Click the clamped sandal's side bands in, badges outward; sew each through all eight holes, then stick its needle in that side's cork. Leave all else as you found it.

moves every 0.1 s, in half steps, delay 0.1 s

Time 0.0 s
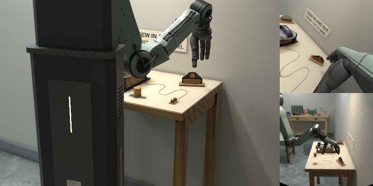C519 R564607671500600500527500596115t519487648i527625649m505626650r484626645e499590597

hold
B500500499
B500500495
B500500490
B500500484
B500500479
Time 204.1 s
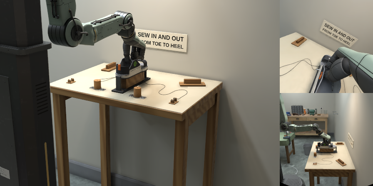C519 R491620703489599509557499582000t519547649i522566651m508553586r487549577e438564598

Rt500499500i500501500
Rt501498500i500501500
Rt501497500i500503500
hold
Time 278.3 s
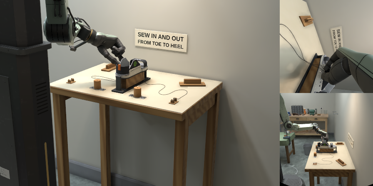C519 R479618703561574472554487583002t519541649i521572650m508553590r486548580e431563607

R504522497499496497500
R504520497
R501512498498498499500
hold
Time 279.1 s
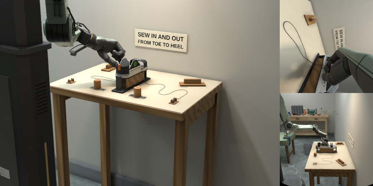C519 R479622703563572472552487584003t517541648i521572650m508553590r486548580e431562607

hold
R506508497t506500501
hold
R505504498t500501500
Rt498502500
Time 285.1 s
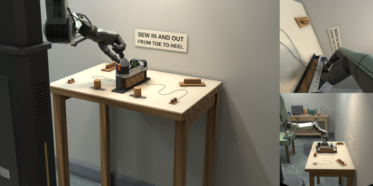C519 R479614703558577473556486582003t520540649i521572650m508553589r486548580e432563606

R504468502515506522500
R503472499512504520500
R501484498507502513500
hold
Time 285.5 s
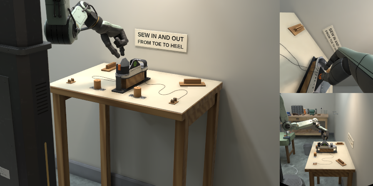C519 R479607703542589480562489578003t520540649i521572650m508553589r486548580e433563603

hold
R499500502
hold
hold
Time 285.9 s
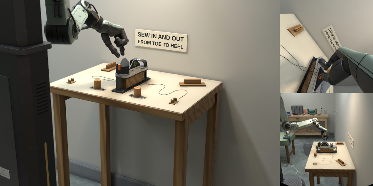C519 R479607703541589480562489578003t520540649i521572650m508553589r486548580e433563603

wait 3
R500512500497500494500
R500524500494500490500
R500528500492500489500
R500528500493498487500
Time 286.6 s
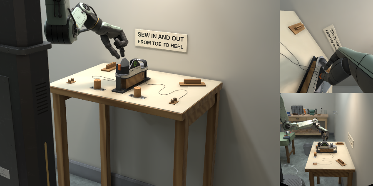C519 R480610703545587478561488578003t520540649i521572650m508553589r486548580e433563604

R499528502493498487500
R500528500492498489500
R500526500492500489500
R500526500493500487500
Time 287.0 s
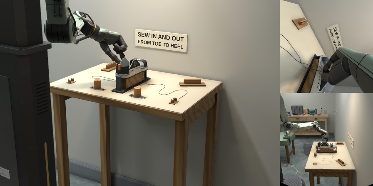C519 R480616703553581474559487579003t520540649i521572650m508553589r486548580e432563606

R500528500493498487500
R500526500492498489500
R500516500495500493500
hold
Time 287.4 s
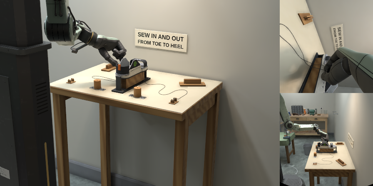C519 R480621703561574470557486581003t520540649i521572650m508553589r486548580e431562610

hold
Ri500501501
hold
R501500498
R501500498
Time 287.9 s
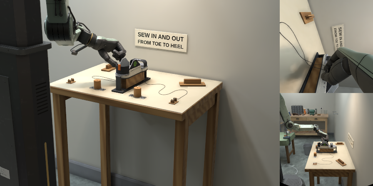C519 R480622703561573469557485581003t520540649i521571650m508553589r486548580e431562610

hold
R502500496
hold
Ri499501500
Rt500501500i500498500
Rt500505500i500494500
hold
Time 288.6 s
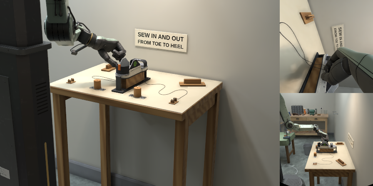C519 R480622703561573470557485581003t520540649i521572650m508553589r486548580e431562610

Rt500505500i501492499
Rt500504500i501493499
Rt500504500i501494499
Rt500502499i501496499
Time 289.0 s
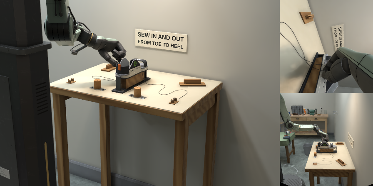C519 R480621703561573469557485581000t520545649i522566651m508553589r486548580e431562610

Rt500506498i501492498m500500498r500500498
Rm500500496r500500496
hold
Rm500500496r500500496
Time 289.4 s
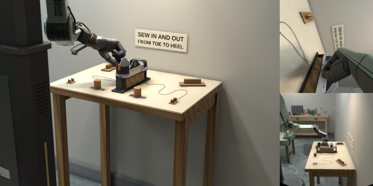C519 R480622703561573469557485581000t520546649i522564651m508553587r486548578e431562610

hold
Rm500500496r500501497
hold
R500502500
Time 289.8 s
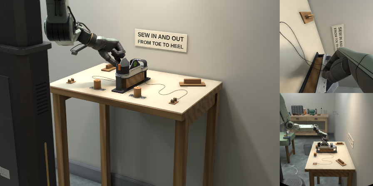C519 R480622703561573469558486581000t519546649i522564651m508553582r486549573e431562610

R500504500m500500498r500501498
R500506500
R500506500
hold
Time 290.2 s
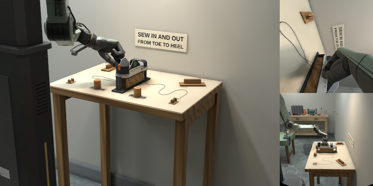C519 R480622703561573469558486580000t519546649i522564651m508553580r486550571e431562610

hold
hold
R490502506
R478502511
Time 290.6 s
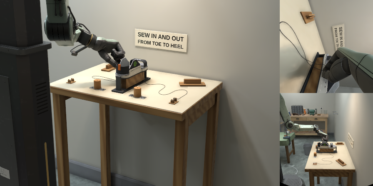C519 R480623703561573469558486580000t519546649i522564651m508553580r486550571e431562610

R470500518501498503500
R461494522503498506500
R450478525509498516500t501505499i501494498
R441462529516496525500m500500501r500500501
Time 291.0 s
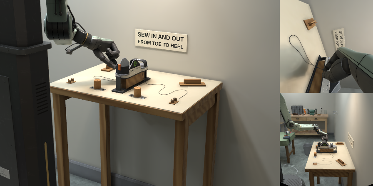C519 R474623706560574471557486581000t519546649i522563651m508553580r486550571e430561613

R433454531518494530500i501495499m500500502
R429454534518494530500r500500502
R422456537516496525500
R418458542512496520500t501507498i501494498
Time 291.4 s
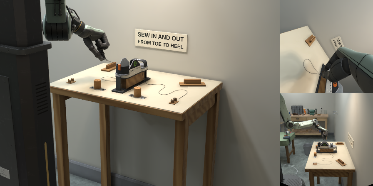C519 R456613714542589484557488582000t519545649i523563651m508553582r486550572e429562611

R414460544507496516500i501493498
R412462543507498513500t501508498m500500499r500500499
R412464543506498510500t501507498i500495498
R412466543504498509500t501508498m499500500
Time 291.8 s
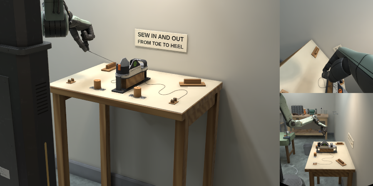C519 R436604724532594491556489582000t519545649i523562650m508553581r486550572e425560617

R412466543504498509500i501494498m500500501
R412466543503500506500t501510498i501494498m500501500
R411466545503500506500i501494498m500500499
R411466545503498506500m500500499
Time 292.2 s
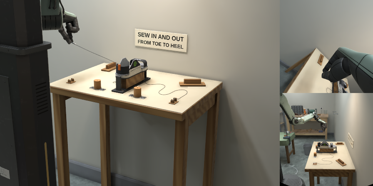C519 R418598732528596494556489582000t518544650i523561650m508553581r486550572e417555628

R411466545503498506500t502511497i501493498r500500499
R411466545503498506500
R411466545503498506500
R411466545
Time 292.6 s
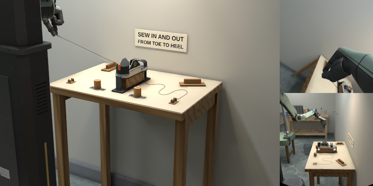C519 R396590743523597497555490583000t518545650i522561650m508553581r486550571e408547639

R411466545503500506500
R414466544503498506500
R428472536503498504500
R444478526503500504500
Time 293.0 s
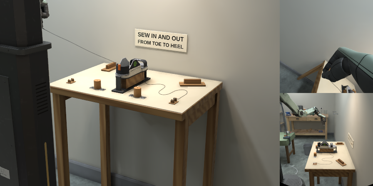C519 R378583752521598498555490583000t518545650i522562650m508553581r486550571e396534651

R463484518
R474488513
R487494507t502510498i501494498
Rm500500501r500500501
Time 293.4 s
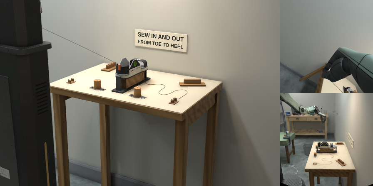C519 R369580756519598499555490583000t518545650i522562650m508553581r486550571e389525656

hold
Rr500500502
hold
hold
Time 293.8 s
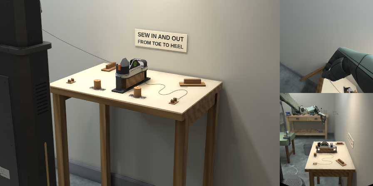C519 R368579757519598499555490583000t518545650i522562650m508553581r486550572e389525656

hold
hold
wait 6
R495498502
R491496504
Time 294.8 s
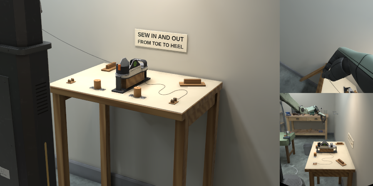C519 R368579757519598499555490583000t518545650i522562650m508553581r486550573e389525656

R490494506
R490496506
hold
hold
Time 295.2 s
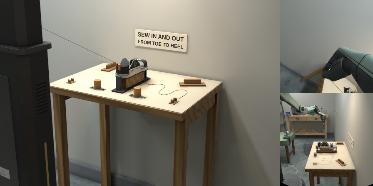C519 R366579758519598499555490583000t518545650i522562650m508553581r486550573e388522658

R500498500
hold
hold
hold
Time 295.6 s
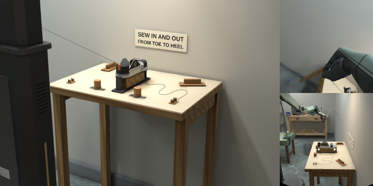C519 R366578758519598499555490583000t518545650i522562650m508553581r486550573e387522658

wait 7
R497500501
R502500501
R528508495496500500500
R561522488492500498500
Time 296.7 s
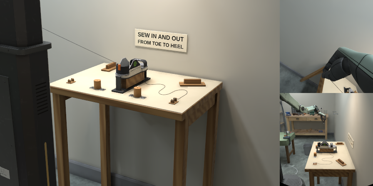C519 R366579758519598499555490583000t518545650i522562650m508553581r486550573e387521658

R587532484488500498500
R596534482488500498500
R599534482488500498500
R598536479486500497500
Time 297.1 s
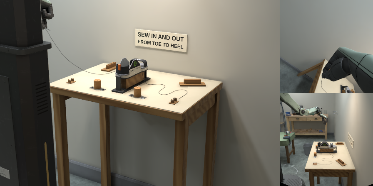C519 R383585755521597491555496583000t518545650i522562650m508553581r486550573e397530656

R597536481487500495500
R596536482487500495500
R588532482489500496500i501493498
R573526483490500497500i501492498r500500499
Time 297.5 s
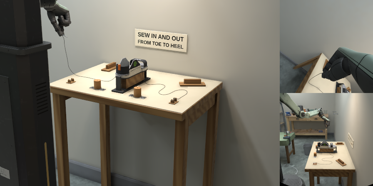C519 R407593750524595480555504583000t518545650i522562650m508553581r486550573e408537653

R543514492494500499500t502511497m500500499
Rt501510497
Rt501508498i501492498
Rm500500501
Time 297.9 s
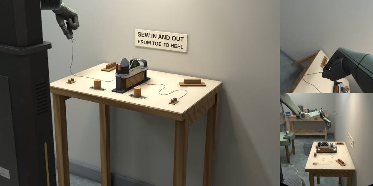C519 R415596748524594477555506583000t518546650i522563651m508553581r486550572e413539652

Rt502508498
Rr500500501
hold
hold
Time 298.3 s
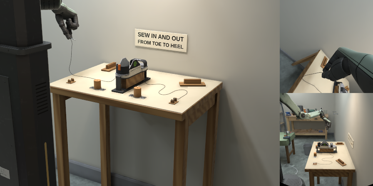C519 R415596748524594477555506583000t518545650i522562650m508553582r486550573e412539652

hold
hold
hold
R501500498
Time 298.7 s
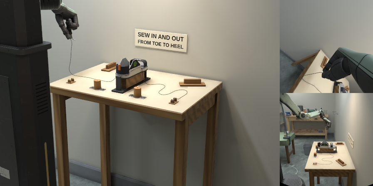C519 R415596748524594477555506583000t518545650i522562650m508553582r486550573e412539652

hold
hold
hold
hold
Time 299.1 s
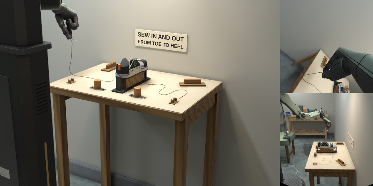C519 R415596748524594477555506583000t518545650i522562650m508553582r486550573e413539652

hold
hold
hold
hold
R522512485493500496500
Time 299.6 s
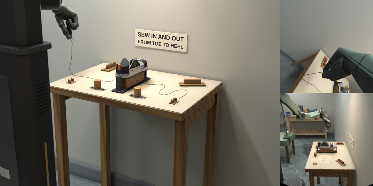C519 R415596748524594477555506583000t518545650i522562650m508553582r486550573e413539652

R545526468485500494500
R561534456482498492500
R570538452478498490500
R572542448476498489500
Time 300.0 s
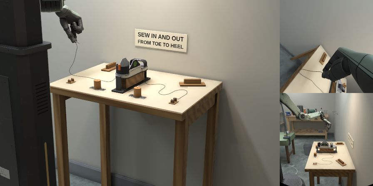C519 R421600744527591470555510583000t518545650i522562650m508553582r486550573e416542650

R570540447475498491500
R568540446477498492500
R570540447478498490500
R570542447478498490500
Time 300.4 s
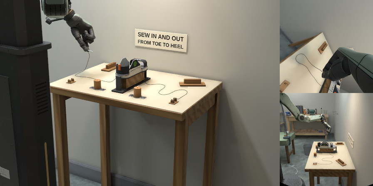C519 R440609730535581454555522581000t518545650i522562650m508553582r486550573e421545646

R566538450478498490500
R564534451482498492500
R561532451486498492500
R556526456489498494500
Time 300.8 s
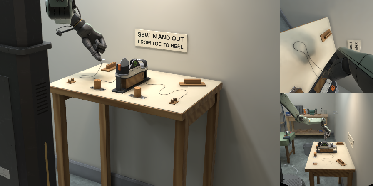C519 R455618718541570442555531577000t518545650i522562650m508553582r486550573e426548643

R553520458
R549516461498500499500
R546514462
R538508473
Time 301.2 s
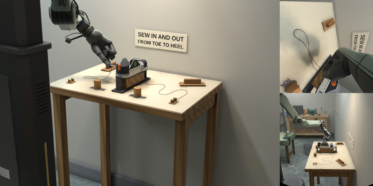C519 R466622710543566439556534576000t518545650i522562650m508553582r486550573e431552636

R525502484
R513500493
hold
hold
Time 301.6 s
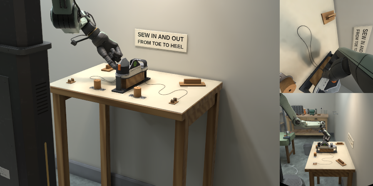C519 R473623705543566439556534576000t518545650i522562650m508553582r486550573e433554632

R498500499
hold
hold
hold
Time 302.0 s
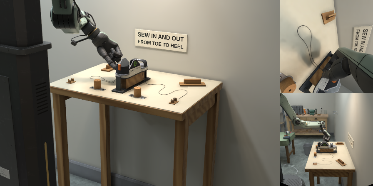C519 R473623705544566439556534576000t518545650i522562650m508553582r486550573e433554632

hold
R503500504492500502500
R504502505485500503500
R504502505482500504500
R504502505484500505500
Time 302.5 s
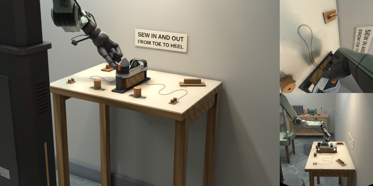C519 R474623705543563435555539574000t518545650i522562650m508553582r486550573e433552636

R503500504489500503500
hold
hold
hold
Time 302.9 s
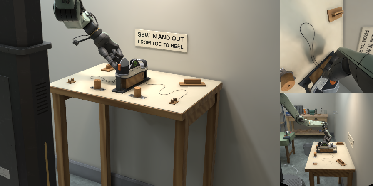C519 R474624705542558430554546570000t518545650i522562650m508553582r486550573e434549641

hold
hold
hold
hold
R499500502495498502500
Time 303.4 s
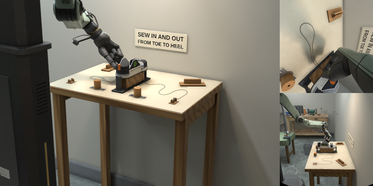C519 R474624705542558430554546570000t518545650i522562650m508553582r486550573e434549641

R497502501490496501500
R497504501488498500500
R497504501488498500500
R498500504493498501500
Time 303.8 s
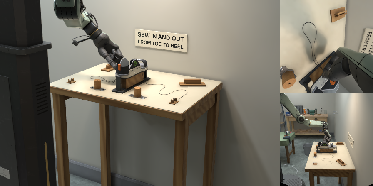C519 R474624705543554427553550568000t518545650i522562650m508553582r486550573e434547645

hold
hold
R501500498
hold
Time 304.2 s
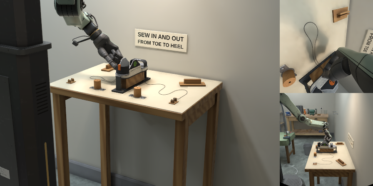C519 R474624706543551426552553567000t518545650i522562650m508553582r486550573e434545647

hold
hold
hold
R504498497498500499500
R507498495
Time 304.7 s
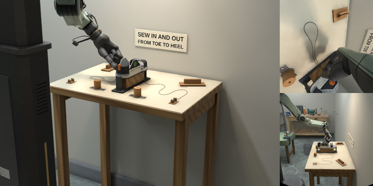C519 R474624705543551426552553567000t518545650i522562650m508553582r486550573e434545647

R507500495498500499500
R507500495
hold
hold
